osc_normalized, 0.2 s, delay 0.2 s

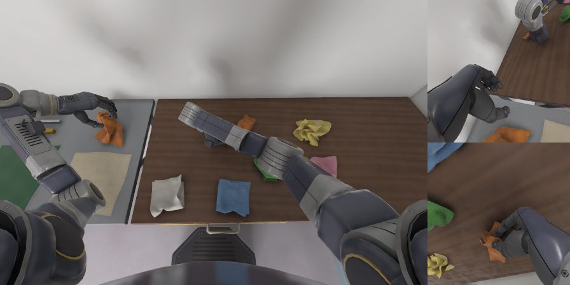R 525 -80 860, 31 -89 -33, -11 31 -94, 0, tips 14 38 124, 21 52 126, 4 53 125, -13 47 121, -27 50 110. L 495 372 1002, 15 -19 -97, -61 75 -25, 40, tips 15 -19 125, 21 -74 126, 4 -75 125, -12 -75 122, -28 -77 109. Base. Head 0 57. Camera 104 2 1470, 54 0 -84, 0 -100 0

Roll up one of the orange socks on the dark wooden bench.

[-0.001, 0.004, 0.005, -0.076, -0.022, 0.006, 1.00, 0.000, 0.000, 0.000, 0.000, 0.000, 0.000, 0.000, 0.000, 0.000, 0.000, 0.000, 0.000, 0.000, 0.000, 0.000, 0.000, 0.000, 0.000, 0.000, 0.000, 0.000, 0.18, 0.000, 0.000, 0.000, 0.000, 0.000, 0.000, 0.000, 0.000, 0.000, 0.000, 0.000, 0.000, 0.000, 0.000, 0.000, 0.000, 0.000, 0.000, 0.000, 0.000]
